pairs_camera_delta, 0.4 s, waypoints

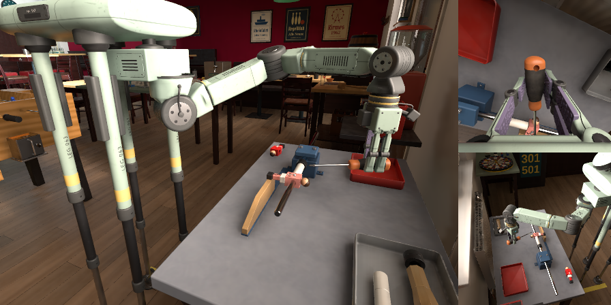R 368 25 669, 1 93 36, -8 36 -93, 32. Base. Camera 1177, -1 -93 -36

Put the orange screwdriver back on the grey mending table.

position x=+30 y=+5 z=-4 rotation rx=-0.4 ry=-33.7 rz=-13.0 grip=-31 | base forward=+1 left=-1 turn_left=+0.0
